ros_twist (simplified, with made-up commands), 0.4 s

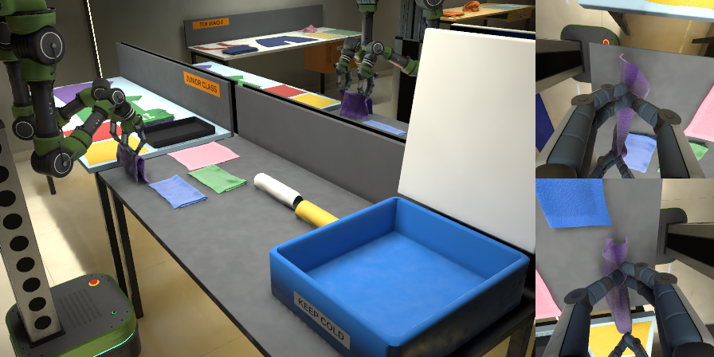R 367 -97 938, -10 0 -99, -99 1 10, 0, tips 0 -10 144, 12 3 146, -12 5 146. L 378 64 939, -10 0 -99, 99 -1 -10, 0, tips 0 4 143, 12 -4 146, -12 -2 145. Base. Camera -242 -1892 1644, 52 74 -42, 81 -59 -4

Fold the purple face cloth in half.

right_twist: {linear: {x: -0.030, y: -0.002, z: 0.011}, angular: {x: -0.02, y: 0.04, z: 0.00}}
right_gripper: {position: 0.000}
right_thumb: {thumb_x: 0.000, thumb_y: 0.000, thumb_z: 0.000}
right_index: {index_x: 0.000, index_y: 0.000, index_z: 0.000}
right_middle: {middle_x: 0.000, middle_y: 0.000, middle_z: 0.000}
left_twist: {linear: {x: -0.029, y: -0.001, z: 0.008}, angular: {x: 0.01, y: 0.04, z: 0.00}}
left_gripper: {position: 0.000}
left_thumb: {thumb_x: 0.000, thumb_y: 0.000, thumb_z: 0.000}
left_index: {index_x: 0.000, index_y: 0.000, index_z: 0.000}
left_middle: {middle_x: 0.000, middle_y: 0.000, middle_z: 0.000}
cmd_vel: {linear: {x: 0.000, y: 0.000}, angular: {z: 0.000}}
